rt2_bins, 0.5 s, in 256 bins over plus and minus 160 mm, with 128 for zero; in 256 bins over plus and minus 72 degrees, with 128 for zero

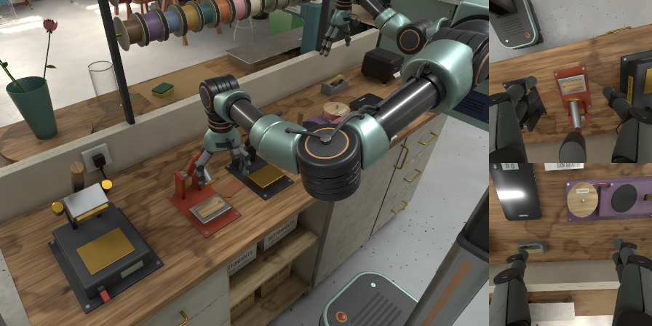R 657 -236 307, 0 0 -100, 0 100 0, 126, tips 0 -75 146, 12 74 147, -12 74 147. L 411 522 236, -1 0 -100, 27 96 0, 100, tips 0 59 145, 12 -58 146, -12 -58 147. Camera -142 933 843, 58 -51 -64, -65 -76 1

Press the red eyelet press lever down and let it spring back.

1 128 128 128 128 128 128 0 128 128 128 128 128 128 128 128 128 128 128 128 128 128 128 53 128 128 128 128 128 128 128 128 128
